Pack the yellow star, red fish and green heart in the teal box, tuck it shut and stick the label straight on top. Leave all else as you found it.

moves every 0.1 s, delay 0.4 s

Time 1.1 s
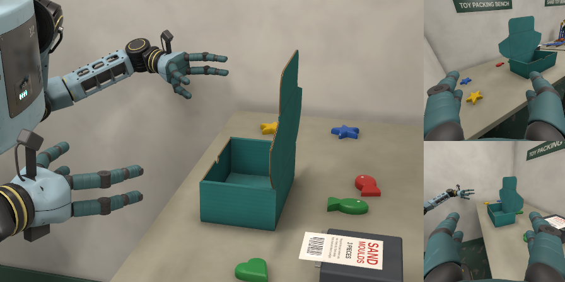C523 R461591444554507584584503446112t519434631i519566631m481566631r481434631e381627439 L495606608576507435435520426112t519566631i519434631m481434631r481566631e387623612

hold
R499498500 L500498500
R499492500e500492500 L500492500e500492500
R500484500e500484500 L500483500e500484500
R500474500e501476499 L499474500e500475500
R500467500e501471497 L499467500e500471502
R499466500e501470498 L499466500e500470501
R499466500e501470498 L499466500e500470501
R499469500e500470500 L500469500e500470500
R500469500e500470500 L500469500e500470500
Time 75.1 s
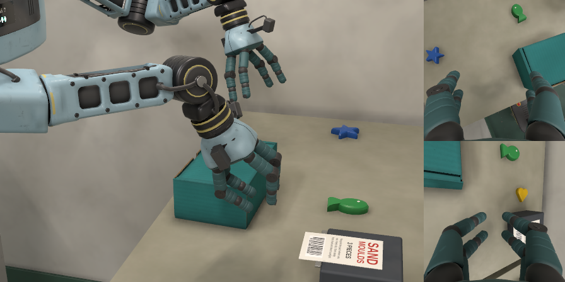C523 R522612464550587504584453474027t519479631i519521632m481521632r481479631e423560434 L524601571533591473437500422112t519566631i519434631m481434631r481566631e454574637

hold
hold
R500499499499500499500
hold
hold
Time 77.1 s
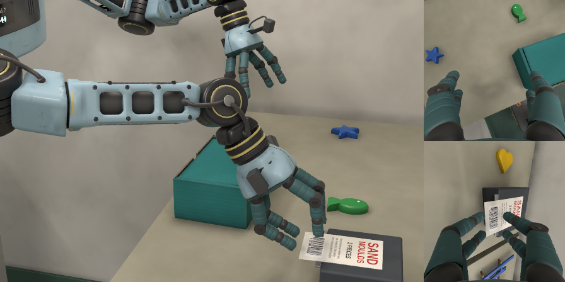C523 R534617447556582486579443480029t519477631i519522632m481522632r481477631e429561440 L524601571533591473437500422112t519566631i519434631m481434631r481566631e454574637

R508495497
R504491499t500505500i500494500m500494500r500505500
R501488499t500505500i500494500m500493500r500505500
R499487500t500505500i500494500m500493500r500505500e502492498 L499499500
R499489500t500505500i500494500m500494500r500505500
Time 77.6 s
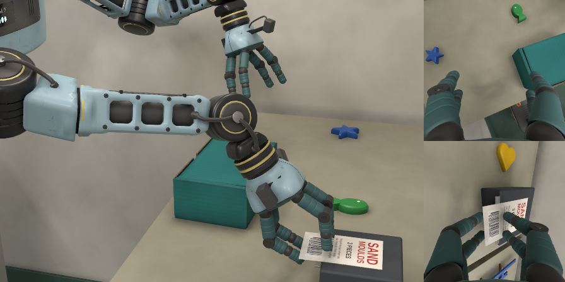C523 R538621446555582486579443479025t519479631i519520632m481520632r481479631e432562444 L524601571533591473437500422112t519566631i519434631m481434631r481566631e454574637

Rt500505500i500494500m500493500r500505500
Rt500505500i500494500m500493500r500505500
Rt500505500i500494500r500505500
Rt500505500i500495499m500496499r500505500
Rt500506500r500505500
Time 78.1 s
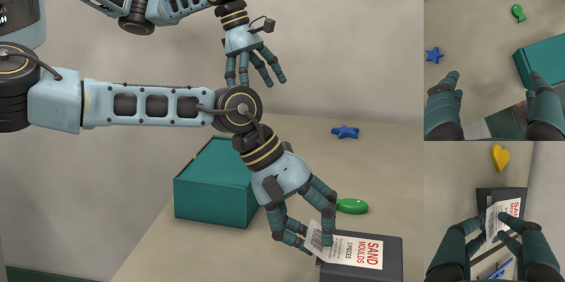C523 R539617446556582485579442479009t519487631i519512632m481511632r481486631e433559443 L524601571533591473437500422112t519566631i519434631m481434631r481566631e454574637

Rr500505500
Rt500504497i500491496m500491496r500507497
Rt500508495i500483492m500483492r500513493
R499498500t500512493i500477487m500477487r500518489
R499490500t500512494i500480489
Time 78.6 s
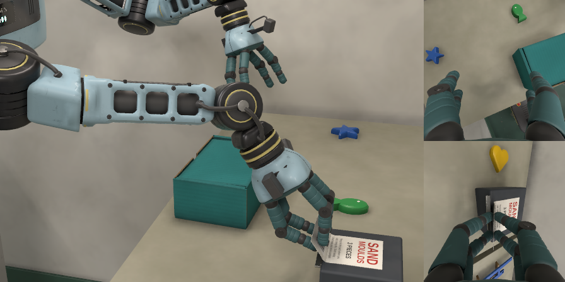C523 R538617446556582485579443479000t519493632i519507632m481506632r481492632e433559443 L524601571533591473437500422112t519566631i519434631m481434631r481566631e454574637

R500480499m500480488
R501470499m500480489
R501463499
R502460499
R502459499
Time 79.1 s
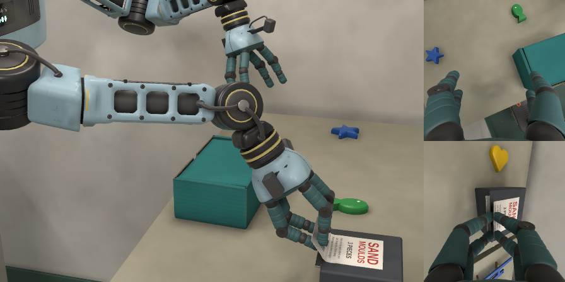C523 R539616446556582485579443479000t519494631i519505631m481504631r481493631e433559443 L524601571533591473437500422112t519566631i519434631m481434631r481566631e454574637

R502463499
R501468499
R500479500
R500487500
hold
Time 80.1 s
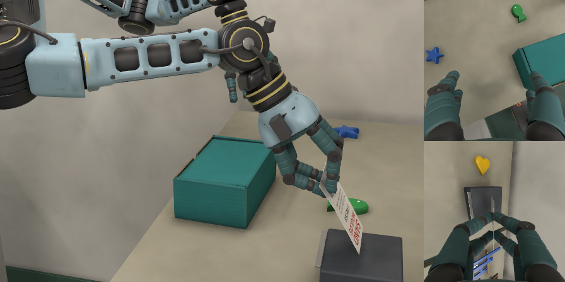C523 R540595446556582485579443479000t519494631i519505631m481504631r481493631e434551441 L524601571533591473437500422112t519566631i519434631m481434631r481566631e454574637

R480501543499501497500e493505493
R474501557499501497500e494506495
R470502567499501496500e496507498
R468502571498501496500
R467503574498501496500
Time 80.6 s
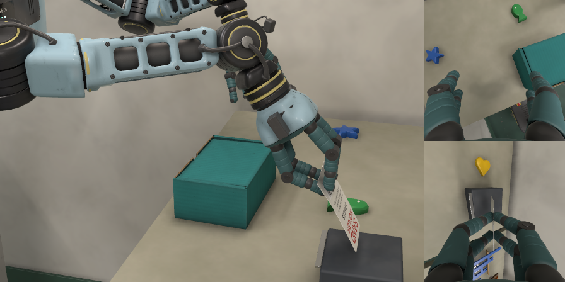C523 R539596449556581485579442480000t519494631i519505631m481504631r481493631e433552440 L524601571533591473437500422112t519566631i519434631m481434631r481566631e454574637

R466502574498502496500
R466502574499502496500
R467502574499502495500e515510525
R467502574499501495500e517509530
R467502574499501495500e519508535
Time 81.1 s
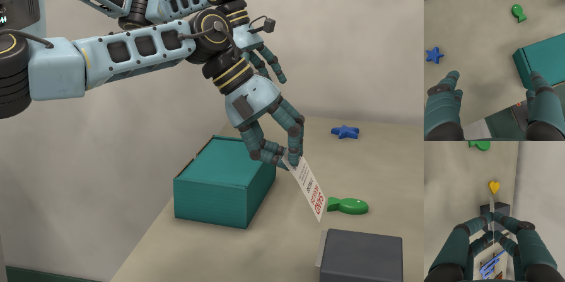C523 R528596474560578482575437480000t519494631i519505631m481504631r481493631e432556441 L524601571533591473437500422112t519566631i519434631m481434631r481566631e454574637

R467502572498501496500
R468502569498501496500
R473501558499501497500
R478501546499501497500
R486500528
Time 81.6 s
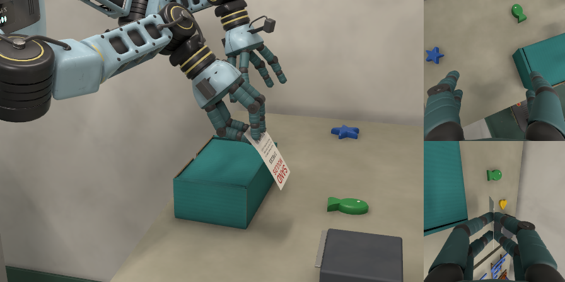C523 R515597502564574479571432480000t519494631i519505631m481504631r481493631e438559451 L524601571533591473437500422112t519566631i519434631m481434631r481566631e454574637

R492500515
hold
hold
hold
R498506501501500503500
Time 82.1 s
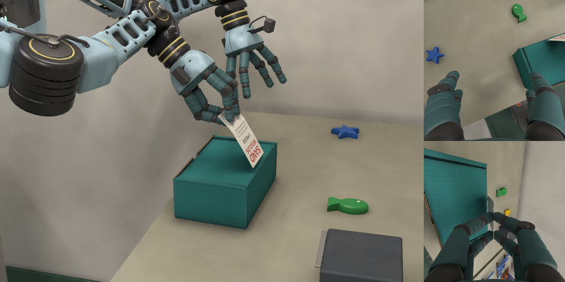C523 R507598521567571477568429480000t519494631i519505631m481504631r481493631e442562463 L524601571533591473437500422112t519566631i519434631m481434631r481566631e454574637

R496514502502500506500
R491520503504500511500
R486523504505500515500
R485524504507500518500
R487524504508500520500e498506503
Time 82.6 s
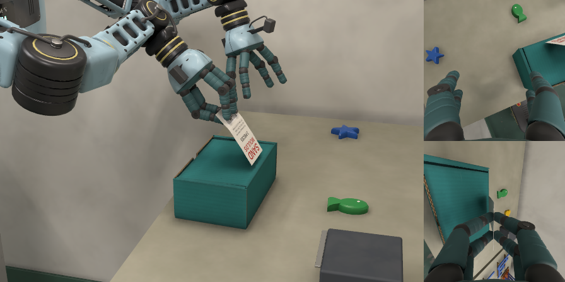C523 R506599522566571477568430480000t519494631i519505631m481504631r481493631e442563464 L524601571533591473437500422112t519566631i519434631m481434631r481566631e454574637

R491524502508500521500
R495522501507500520500
R498519500506500516500
R499516499505500513500t500509495i500485492m500486492r500514493
R499511499t500503499i500495498m500495498r500505498
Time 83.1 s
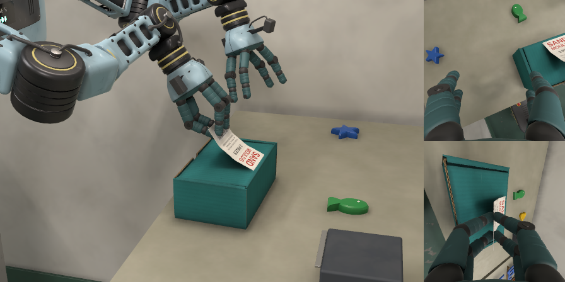C523 R502608524550585482581447475000t519494631i519505631m481504631r481493631e441566465 L524601571533591473437500422112t519566631i519434631m481434631r481566631e454574637

R499507499t500499500i500501500m500501500r500499500
R503501498t500497500i500503500m500503500r500497500
R509497496t500499500i500501500m500501500r500499500
R513495495t500498500i500502500m500502500r500498500
R514495495t500494500i500507500m500508500r500494500
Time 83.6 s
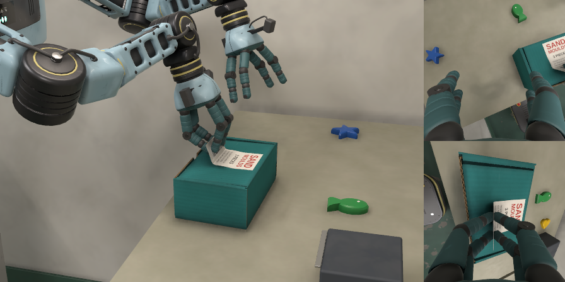C523 R501615524533594488590465472000t519493631i519505631m481504631r481492631e441567467 L524601571533591473437500422112t519566631i519434631m481434631r481566631e454574637

R514495495t500480500i500519500m500520500r500479500
R513495495t500486500i500508500m500508500r500489500
R513494494t500481499i500514500m500515500r500480499
R514495494i500506500m500506500
R514494494t500478498i500517500m500518500r500475497
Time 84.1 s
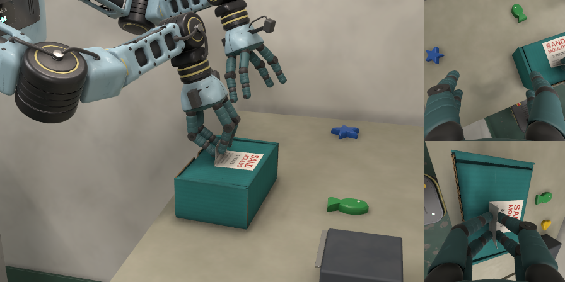C523 R505614523532594489590466472006t519488631i519510631m481509631r481487631e442566468 L524601571533591473437500422112t519566631i519434631m481434631r481566631e454574637

R513495495t500468496i500526500m500526500r500465495
R509496496t500458493i500535499m500535499r500454491
R505498497t500459491i500534499m500533499r500458490
R502499498t500471492m500523499r500466488
R498498499r500481492
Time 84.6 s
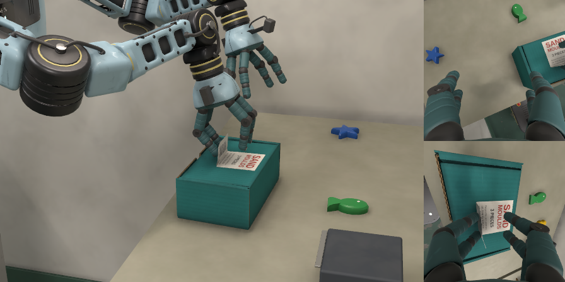C523 R511612521532594489590466472050t519462630i519528632m481528632r481462630e443564470 L524601571533591473437500422112t519566631i519434631m481434631r481566631e454574637

R492494500500500498500t500497500r500505505
R487491500500501498500t500514509r500519512
R484489500500502497500t500519510r500521512
R484489500501502497500t500517508r500515507
R487491500r500508503
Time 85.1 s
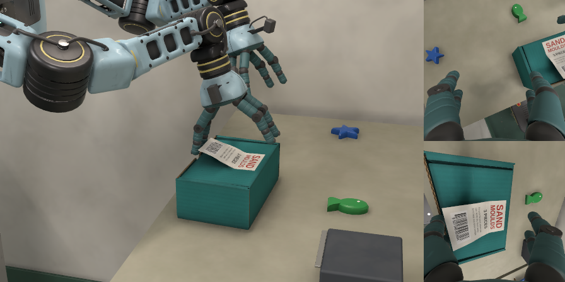C523 R513612521532594489590466472112t519414620i519565631m481565631r481411618e443563470 L524601571533591473437500422112t519566631i519434631m481434631r481566631e454574637

hold
Rt500501501
hold
hold
hold
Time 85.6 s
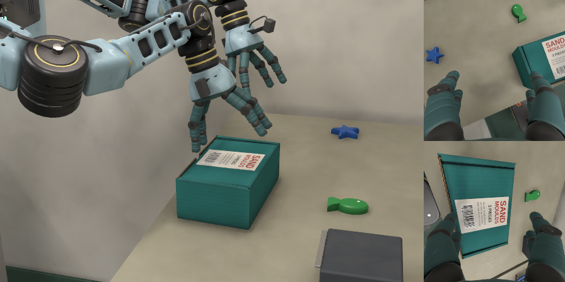C523 R508608521535593489588463470112t519433630i519566631m481566631r481433630e442564466 L524601571533591473437500422112t519566631i519434631m481434631r481566631e454574637

R507505497499501499500
R513510494
R514514494
R511515495e502499505
R508512496
R508508496
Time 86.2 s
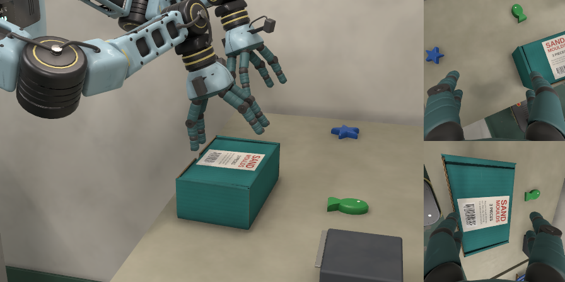C523 R508608521535593488588463470112t519434631i519566631m481566631r481434631e442564467 L524601571533591473437500422112t519566631i519434631m481434631r481566631e454574637

R514504494
R520502492
R528502489t500503501
R533501487t500504501r500501501
R535501486t500505502
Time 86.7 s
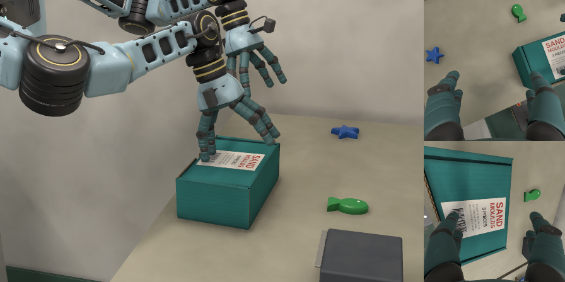C523 R513613519535593488588463470112t519432630i519566631m481566631r481434631e443564469 L524601571533591473437500422112t519566631i519434631m481434631r481566631e454574637

R535501485t500505502
R533501486t500506502r500505502
R529500487
R522495490t500506502r500506502
R514487493t500505502r500506502
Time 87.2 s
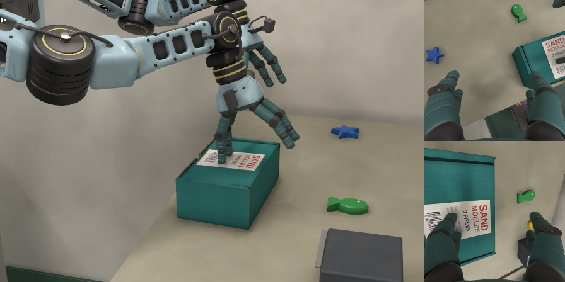C523 R523613516534593488588464470112t519431630i519566631m481566631r481430630e445560475 L524601571533591473437500422112t519566631i519434631m481434631r481566631e454574637

R502471498r500505502
R488456504t500499500r500500501
R474447508t500497499r500498499e501487474
R465446511t500496499
R465453510
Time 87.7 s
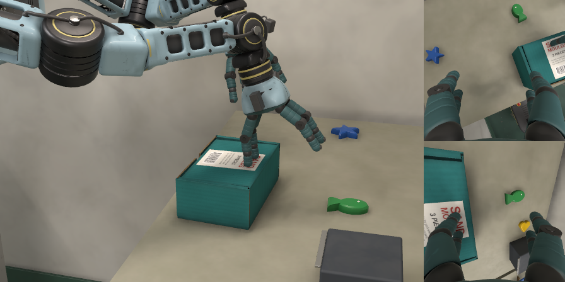C523 R533611512535593488588463470112t519437632i519566631m481566631r481436632e447556480 L524601571533591473437500422112t519566631i519434631m481434631r481566631e454574637

R469463509
R479477505
R488487503
hold
hold
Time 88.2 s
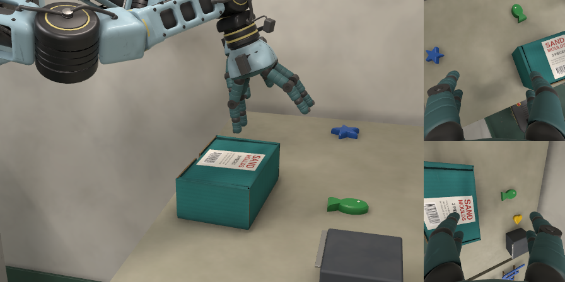C523 R524593516536592488587462470112t519434631i519566631m481566631r481435631e447552471 L524601571533591473437500422112t519566631i519434631m481434631r481566631e454574637

hold
hold
hold
hold
R498499499
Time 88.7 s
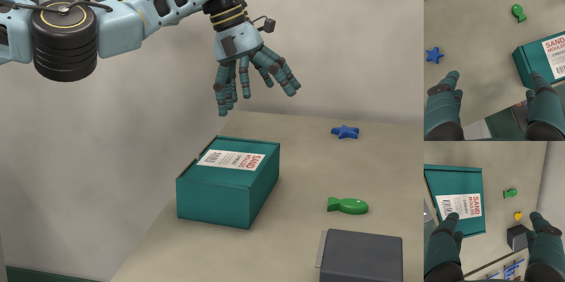C523 R520589517536592488587462470112t519434631i519566631m481566631r481434631e447552470 L524601571533591473437500422112t519566631i519434631m481434631r481566631e454574637

hold
hold
hold
hold
hold
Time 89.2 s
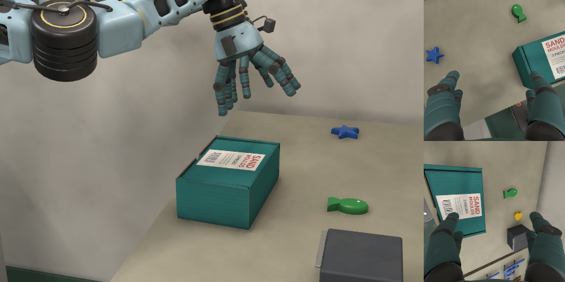C523 R520588517536593488587462470112t519434631i519566631m481566631r481434631e447551470 L524601571533591473437500422112t519566631i519434631m481434631r481566631e454574637

hold
hold
hold
hold
hold
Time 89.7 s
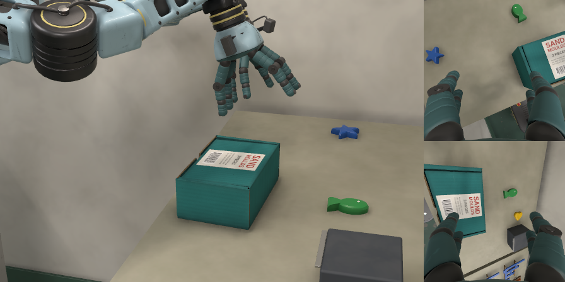C523 R520588517536593488587462470112t519434631i519566631m481566631r481434631e447551470 L524601571533591473437500422112t519566631i519434631m481434631r481566631e454574637

done
